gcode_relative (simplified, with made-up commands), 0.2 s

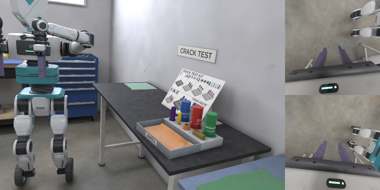R 509 -91 228, 0 0 -100, -100 1 0, 50. L 508 115 229, 0 0 -100, -100 0 0, 49. Base. Camera 1734 345 489, -93 25 -28, 24 97 8

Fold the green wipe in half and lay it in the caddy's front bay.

M100 (base) -2.2 0.1 -0.2
